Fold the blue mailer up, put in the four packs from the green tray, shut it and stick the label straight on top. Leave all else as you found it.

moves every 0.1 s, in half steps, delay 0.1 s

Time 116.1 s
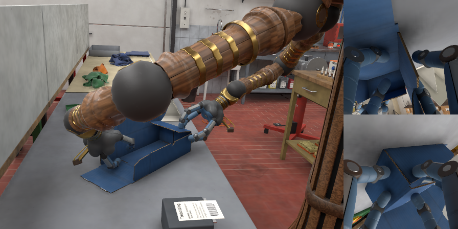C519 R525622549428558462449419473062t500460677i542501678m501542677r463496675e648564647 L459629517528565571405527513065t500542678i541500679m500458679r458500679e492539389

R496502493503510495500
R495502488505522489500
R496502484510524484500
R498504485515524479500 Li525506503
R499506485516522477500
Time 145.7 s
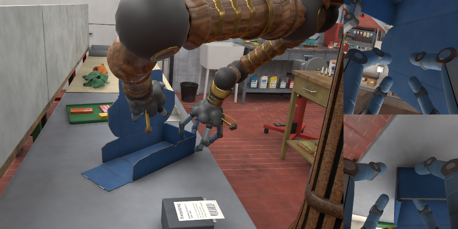C519 R534626540471594518405474485077t500452679i549500679m500549679r452500679e586571625 L487586528506542590442575469052t500536679i536500679m500464679r464500679e498508373

L481500495501492504500e506508493
L481500493501492504500e505506495
L481504493499490504500e503504497
L483506492497490503500e502504499
L486508490497492503500
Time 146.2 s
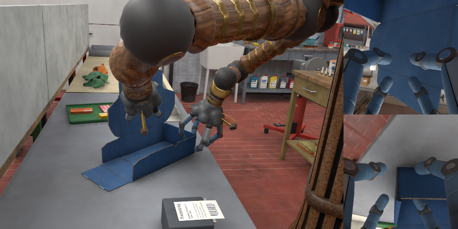C519 R534626540471594518405474485077t500452679i549500679m500549679r452500679e586571625 L481586526497541591442574465052t500536679i536500679m500464679r464500679e499509371

L486510488495492503500
L489512487495494503500e502502500
L491514487493494502500e502502499
L493516486491496502500e505508497
L498518485491498502500e505508495
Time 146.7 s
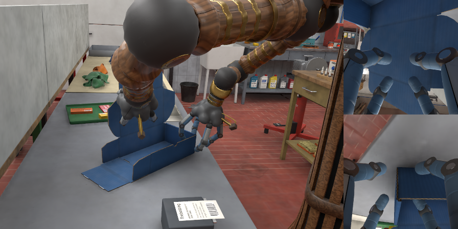C519 R534626540471594518405474485077t500452679i549500679m500549679r452500679e586571625 L476590523490545589443570458052t500536679i536500679m500464679r464500679e501510370

L500518484492498500500e505506495
L503516486492498500500e502504499
L505516487492500500500e502504499
L509516488492502498500e500500500
L511514488492502498500e500498498
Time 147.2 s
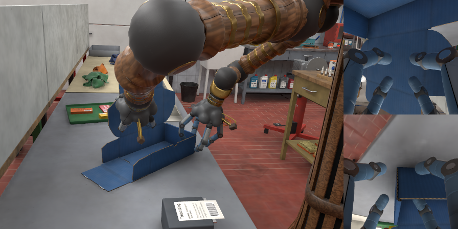C519 R534626540471594518405474485077t500452679i549500679m500549679r452500679e586571625 L476595519489551585444567452052t500536679i536500679m500464679r464500679e503512368

L511512488492502498500e500498500
L513512489492504498500e498496501
L515512491495504497500e498498501
L516510492495504497500e498496501
L516508492497506497500e498496501
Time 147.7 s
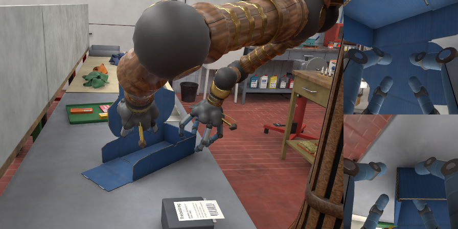C519 R534626540471594518405474485077t500452679i549500679m500549679r452500679e586571625 L478600515492557582444565449052t500536679i536500679m500464679r464500679e505513366

L518506494497506497500e495494503
L517504496497504497500e495494503
L517502498497504497500e495496505
L517502498499506498500e497500503
L515502498499506498500
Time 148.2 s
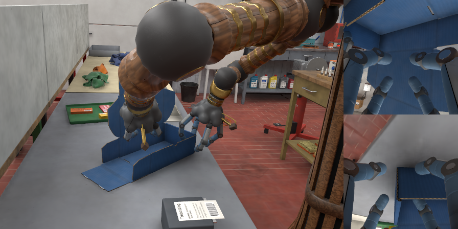C519 R534626540471594518405474485077t500452679i549500679m500549679r452500679e586571625 L482602513497559580444566450052t500536679i536500679m500464679r464500679e505513366

L515502498499504498500
L513500499500504498500
L513498499
L510498500500502498500
L508498500e498500501
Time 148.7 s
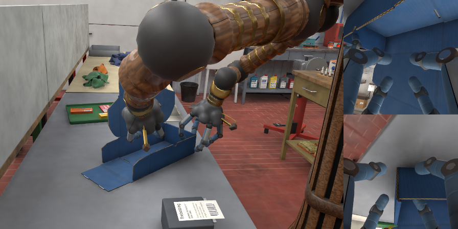C519 R534626540471594518405474485077t500452679i549500679m500549679r452500679e586571625 L485603512502560580443567452052t500536679i536500679m500464679r464500679e506513365

L508498502500502500500e495498503
L506498501
hold
hold
hold
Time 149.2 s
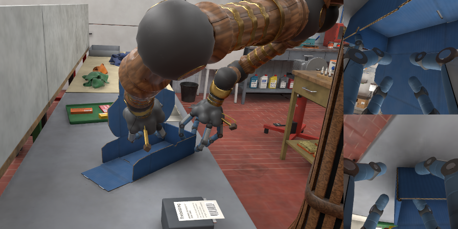C519 R534626540471594518405474485077t500452679i549500679m500549679r452500679e586571625 L486602512503560580443567453052t500536679i536500679m500464679r464500679e506513365

R502468500e469464509 L482502489495494488500t500502500i502500500m500497500r498500500
R500438502e440428518 L460504478489488477500t500503500i503500500r497500500
R496428501e432410518 L449506471488488472500t500504500i504500500m500496500r495500500
R490434500498500500500t500502500i498500500m500498500r502500500e436404517 L447506471490488473500t500502500r497500500
R458454496488500499500t500504499i494500499m500494499r506500499e455404524 L449504471490486473500t500503500i503500500m500497500r497500500
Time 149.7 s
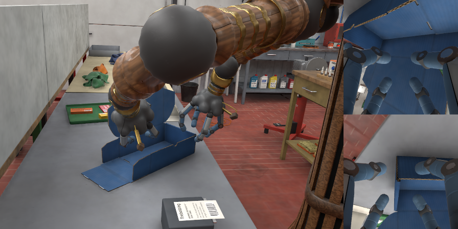C519 R533614540471594518405473485077t500452679i549500679m500549679r452500679e576559628 L477604507508564576459572444059t500540679i539500679m500461679r461500679e507514365

R425484494476500498500t500502500i498500500m500498500r502500500e491440529 L449502473488486472500r498500500
R415512495470500497500t500504499i495500499m500494499r505500499e524492527 L449500479488488472500
R417530496466500498500t500511497i485500495m500485495r515500495e540524520 L451496488488488472500i501500500m500499500
R424548498466500498500t500503500i497500500m500497500r503500500 L458490504488486472500
R436562501465500500500t500507498i489500497m500489497r511500497 L466484514489488477500
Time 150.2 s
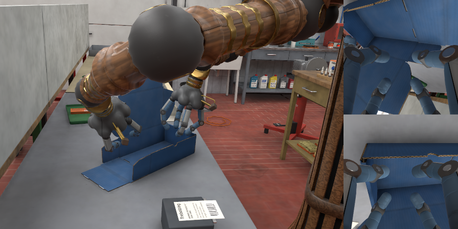C519 R512615537474596496404474492056t500461677i537500676m500537676r463500676e574548634 L463604501517568571487573433064t500542679i541500679m500459679r459500679e503514368

R448574504463500499500t500496502i505500503m500506503r494500503 L482488514493494486500
R459576506467500500500e557554502
R478558505479500501500t500496502e537536499
R495536503i503500501e519520497 L498498500
R502526500m500501500e509514496 L473500508e483508520
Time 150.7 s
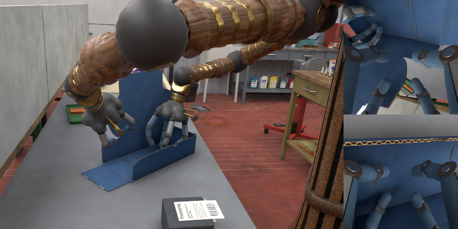C519 R501633537476593473403475498064t500458679i541500679m500541679r459500679e587561634 L460603503520570569497571430064t500542679i542500679m500458679r458500679e497512373

R502522500 L446502520e471518536
R500522502 L437504532e464524547
Rt500496502 L441504539e463518549
L450504545e462514553
Rt500495503r497497502 L458504543m498499500e468510548
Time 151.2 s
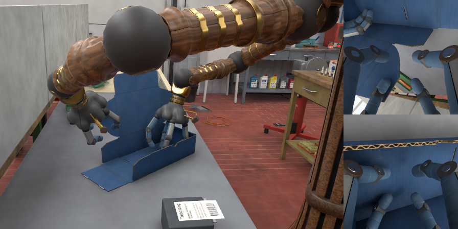C519 R502634537477593473403475499061t500462677i541500679m500542679r460502678e587562634 L447604509521569569496571430064t500542679i542500679m502459679r458500679e490516382

Rt500494503r497496502 L471508509m497499500
Rr496496502 L481512469
Rt500493504 L484514447
Rt500493504r495495503 L487516452500498498500e514518485
Rt500492504 L503526480503502486500m500499500e502536509
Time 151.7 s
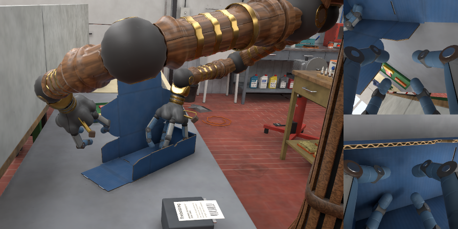C519 R502634537477593473403476499061t500461678i541500679m500542679r460502678e587561634 L438607506520569569497571430064t500542679i542500679m499459679r458500679e489520385

Rt500491504 L521536507509508473500m501500500e494562532
R500522502r494495502 L530542520512510468500e489572547
Rt500491504 L530542522510510467500
Rt500490504r493494502 L528540519510510467500
L528540519510510467500e497580563
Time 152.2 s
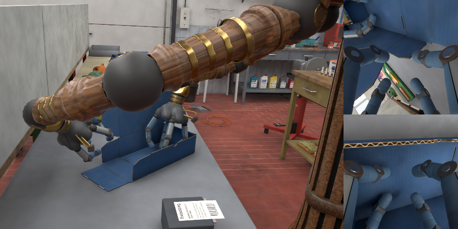C519 R501634537477593473403476499062t500461678i541500679m500542679r460501678e587561634 L444616507539557572509576435064t500542679i542500679m500458679r458500679e488535393

Rt500489504r492494503 L531542518510510467500e504588567
L531538518512508470500e506584569
Rt500489504 L519524513507506481500e507548547
Rt500489504r491494503
Rt500489504
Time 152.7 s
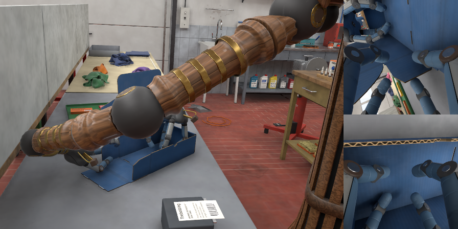C519 R501634537477593473403476498063t500460678i541500679m500542679r460500679e587561634 L451625511558536573526577441064t500542679i542500679m500458679r458500679e489554408

Rt500488504r490494503
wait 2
Rt500487504r489494503
L500498502
hold
Rr488495503
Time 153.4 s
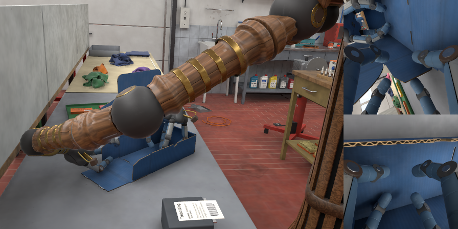C519 R501634537477593473403476498063t500459678i541500679m500542679r460500679e587561634 L451625511558537573525577441064t500542679i542500679m500458679r458500679e489554408

hold
hold
Rr487495503 L518500478503500505500
L535498457506500508500
Rr487495503 L550496457508498508500e543508432
Rr487496503 L558496467508500510500e543504434
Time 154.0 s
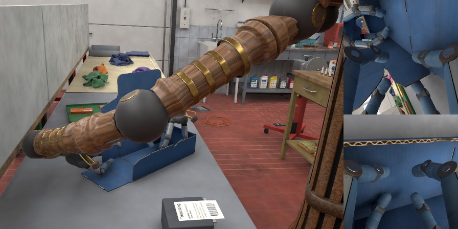C519 R501634537477593472403476498063t500459678i541500679m500542679r460499678e586561634 L453626508557537573523578442064t500542679i542500679m500458679r458500679e493556402

Rr487496503 L562494480504500509500e543504441
Rr487496503 L565494493501498511500e542502446
L564494509500498510500
Rt500488504r486496504 L560492523498498510500r502500499
L555494536493496511500e512490478
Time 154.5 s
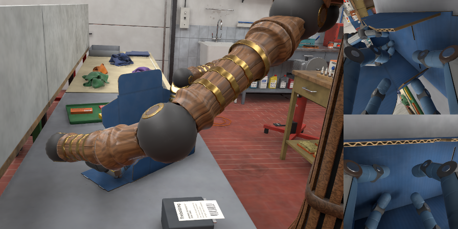C519 R501634537477593473403476498063t500459678i541500679m500542679r459499678e587561634 L469625502552539576516583446064t500542679i542500679m500458679r457500679e505556385

Rr486497504 L549496545491496510500r503500499e499484487
L537496552490492506500e490484498
L525496556489488501500e482484508
Rt500489504 L513498555492488500500r501499500e475486517
L506500543494492501500
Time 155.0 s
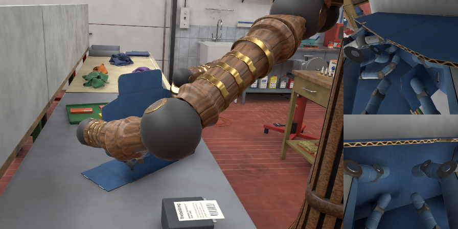C519 R501634537477593473403476498063t500459678i541500679m500542679r459499678e587561634 L481624514544549575514579441064t500542679i542500679m500458679r459501678e505552382

Rr486497505 L500498500499500504500
L496496458502510507500
L487496437504514509500r498499501e517498480
Rr485498505 L474498438506516510500e507494487
L454500443505518514500
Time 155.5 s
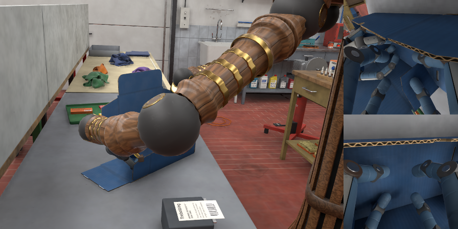C519 R501633537477593473403475498063t500459678i541500679m500542679r459499679e587561634 L481624512543552574509579439064t500542679i542500679m500458679r460500678e505550380

L446492450504518517500r499500500
L472462456507518520500e499478487
L505432456511518521500e515466465
L527430449513520522500e533468450
Rt500490504 L539444442513520522500e548480448
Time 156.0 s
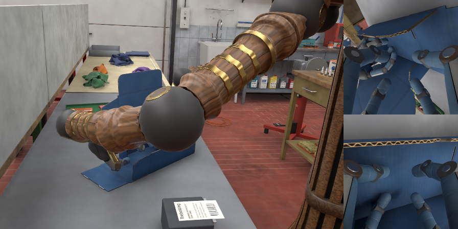C519 R501633537477593473403475499063t500459678i541500679m500542679r459499679e587561634 L473616498546555570486582445064t500542679i542500679m500458679r458500679e507545375

Rr484499504 L548468440513520522500e558494450
L554492441515520522500e565506454
L553516451515520522500e562520466
L552536463513520522500e555528478
L547552485513520522500e542540496
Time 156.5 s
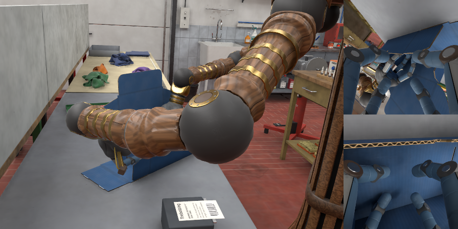C519 R501633537477593473403475498062t500460678i541500679m500542679r459500679e587561634 L486610482546556569458582461064t500542679i542500679m500458679r458500679e524544361

L537558501514518520500e527542507
Rr483498505 L521538505507512512500e511526507
hold
hold
hold
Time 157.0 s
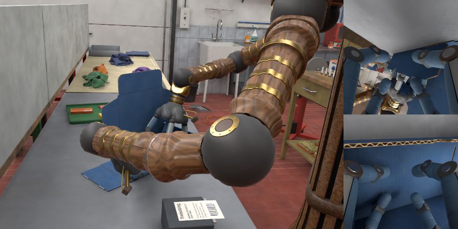C519 R501633537477593473403475498063t500460679i541500679m500542679r459500679e587561634 L493621480546556569443578475064t500542679i542500679m500458679r458500679e531551361

Rt500489503 L483498520
L466498539
Rr482499504 L465498549e453508534
L474498553e457506533
L488498559e463508532
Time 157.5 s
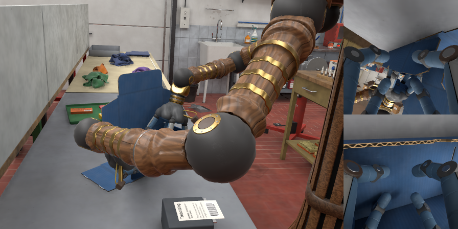C519 R501633537476593473403475498063t500459678i541500679m500542679r459499679e587561634 L488620487547556568443578475064t500542679i542500679m500458679r458500679e524553366

L502498560e471510528
L519498558e482512522
Rr482500505 L530498555e490512516
L538500548e493510513
L540500545t500499500e496510509
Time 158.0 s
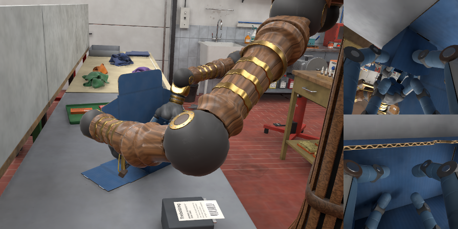C519 R501634537477593473403475498063t500459678i541500679m500542679r459500678e587561634 L489620502547556568443578474065t500542679i542500679m500458679r458500679e516555373

Rt500489504 L540498539e498510508
Rr481500505 L535498527e501508504
L504500499e504502499
L472498472e506496493
L461494457e505490489
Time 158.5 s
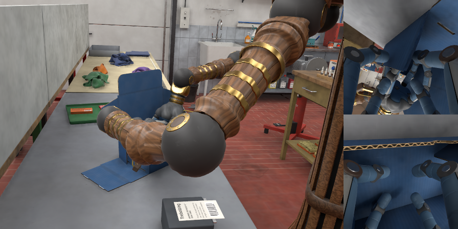C519 R501634537476593473403475499063t500460678i541500679m500542679r459500678e587561634 L496620510546556568443578475064t500542679i542500679m500458679r458500679e516556375

L464492452e506488485
Rr481500506 L465488450e506486485
L465484450e506484485
Rr480500506 L466480446e506482483
L460482445498500500500e501480488
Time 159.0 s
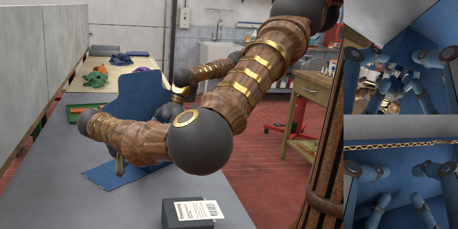C519 R501634537476593473403475498063t500459678i541500679m500542679r459500679e587561634 L487618498546556568443578475064t500541679i542500679m500458679r458500679e518553370

L442498461490494491500e471478509
R501524502497500503500 L422516481482488481500e440478535
L413524493477488478500e427480552
L411526493477488478500e428480558
Rr479501505 L412526491476486480500e431482561
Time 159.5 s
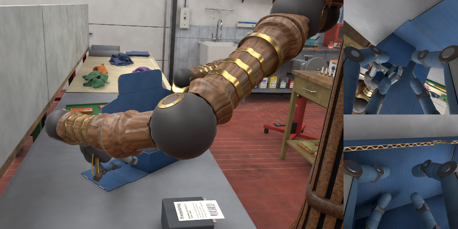C519 R501633537476593473403475499063t500459678i541500679m500542679r459500679e587561634 L470618487548558566452580464064t500541679i542500679m500458679r458500679e508547375

L412526489476486480500e434486568
L414524489476486480500e434484576
L420522491476486480500e439486580
L450514494
L485504501494498499500
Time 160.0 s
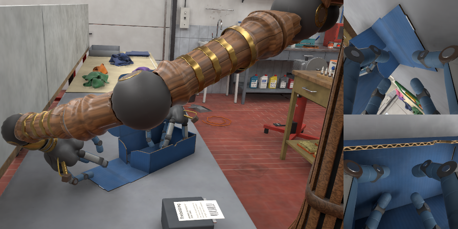C519 R501633537476593473403475499063t500459678i541500679m500542679r459500679e587561634 L444626483553561559478577441064t500541679i542500679m500458679r458500679e490543394

Rr478501505 L502500500498498501500
hold
L502502500
L502516507
Rr478502505 L504528509
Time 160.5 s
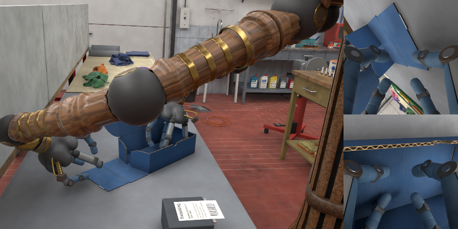C519 R501633537476593473403475499063t500459678i541500679m500542679r459500679e587561634 L442626483553561558479576439064t500541679i542500679m500458679r458500679e489543396

L506520510
L506504508
Rr477502505 L512498511t500502501
L515498514t500503501e498498500
L513498514
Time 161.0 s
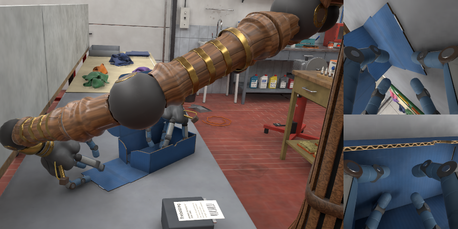C519 R501633537476593473403475499063t500459678i541500679m500542679r459500679e587561634 L443630485553562558479576438063t500540678i542500679m500458679r458500679e490545397

hold
hold
L512500509503500495500
L510496509
Rr476502504 L512490509506500493500
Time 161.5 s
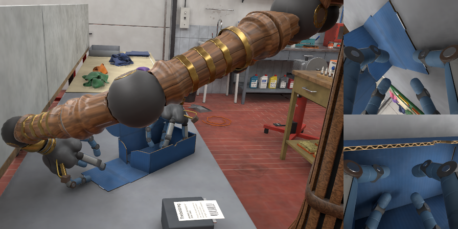C519 R501633537476593473403475499063t500459678i541500679m500542679r459500679e587561634 L443630485552563558478575438066t500543679i542500679m500458679r458500679e489544397

L516482512t500497500
L517474514t500494499
L521466522t500492498
L526464527502500499500t500490498e498486491
Rr480501505 L533466535500500498500t500489498
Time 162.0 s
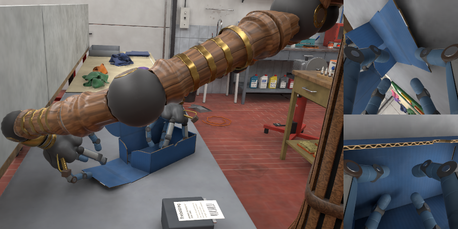C519 R501633537477594473403475498064t500459678i541500679m500542679r456501679e587561634 L444624486553562558479576438070t500548680i542500679m500458679r458500679e490542394

Rt500491503 L536466540500498498500t500490498
Rt500492503r484502505 L541472543500498500500t500493499
Rt500501500i497500499m500496499r498500501 L540476545500500500500
Rt500506498i492500497m500492497r508499498 L540482545500500502500t500504503e497488497
Rt500509497i488500496m500487496r513499496 L538486544497500503500t500508504
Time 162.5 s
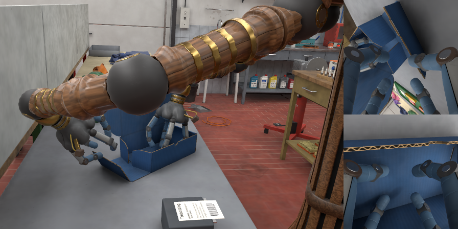C519 R502633538476594474403475498064t500458679i541500679m500541679r453501679e587561634 L452614494551566555476572435054t500531675i542500679m500458679r458500679e490535390

Rt500508498i489500496m500489496r513498497 L537490542497500503500t500510504
Rt500502500i494500498m500494498 L538496540497500503500t500510504
Rt500496502i501500500m500501500r500498501 L538500538497498503500t500507502e494494507
Rt500493503i506500502m500506502r497499502 L532500530t500505501e494496509
Rt500492504i507500503m500507503r495499503 L497486495497496497500e495488503
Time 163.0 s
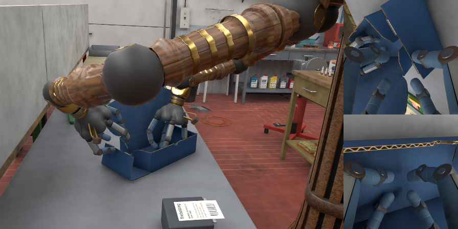C519 R501635537476593473403475499040t500470674i529500675m500529674r467501674e588562634 L461613505548570552474568432065t500542680i542500679m500458679r458500679e488531390

Rt500492504i506500502m500506502r493499503 L463472458493492494500e497480495
Rt500491505i505500502m500505502 L451472439490486489500t500499499e503478486
R503510497r492500503 L455486433489480487500t500499499i501500500m500499500r499500500e503482488
Ri503500501m500503501 L460508437485478486500t500499499e501490494
Rt500491504r492500503 L469528443483478486500i502500500m500498500r498500500e497502503
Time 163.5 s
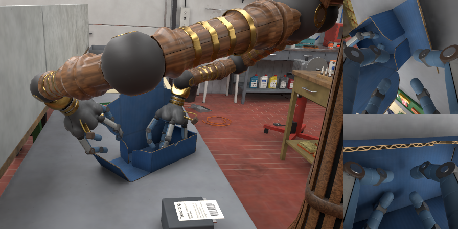C519 R501635537476593473403474499049t500469674i538500678m500538678r466500675e588562634 L453608495547571552486565425067t500544680i542500679m500458679r458500679e489525387

Ri502500500 L477544451483478486500e496508507
Rt500490504m500501500 L488556458483478486500t500502500i503500500m500497500r497500500e498516508
L510564467487480485500e505528503
Rm500501500 L530564480492482484500i503500500m500497500r497500500e513538499
Rr492500503 L538554503499490485500t500502500i503500500m500497500r497500500e511546507
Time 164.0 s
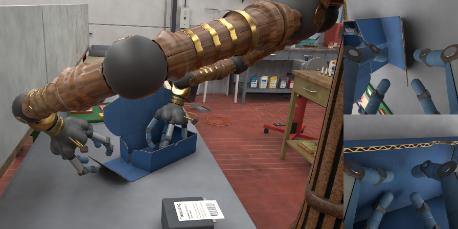C519 R501635537475593473403474499051t500469674i540500678m500540678r466500675e588562634 L448619482547572551509554416070t500545679i544500679m500456679r456500679e490528386

L538540522507496489500e507548514
L524522520506498493500
L510506509
hold
hold
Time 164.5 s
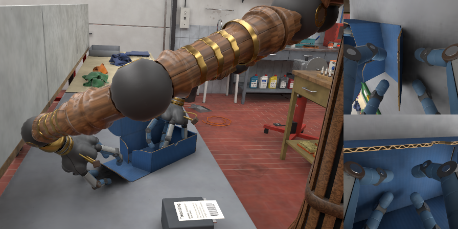C519 R501635537475593473403474499052t500468675i540500678m500540678r465500675e588562634 L455630484551565556521554418076t500548679i548500679m500452679r452500679e493537387

hold
hold
R501514502495500495500 L526498527t500503500i503500500m500497500r497500500
R499516504488500489500 L549498551498500501500t500502500i502500500m500498500r498500500e497502503
R497514505485500486500 L556498557495500505500t500505500i505500500m500495500r495500500e491486504
R497514505483500486500 L547496551489500510500t500502500i502500500m500498500r498500500
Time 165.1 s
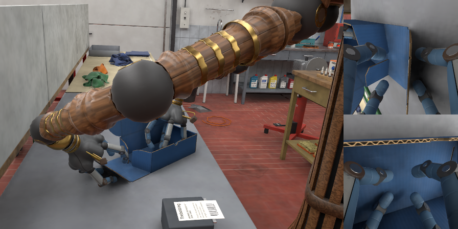C519 R501635537479593469402478500053t500468675i540500678m500540678r466500674e588562634 L461630490551566555521553418080t500550679i549500679m500451679r450500679e493537387

R497512505485500486500 L536498538481500518500t500504499i504500500m500496500r496500500
R499512504487500486500 L528500529476500523500t500503499r497500500
R500512500r489501506 L519500521473500524500e460420529
R502512499494500499500r489501506 L517498516474500522500t500502500m500498500e457416541
Rt500500501i499500500m500499500r490501505 L518486517479500519500i501500500e463420542
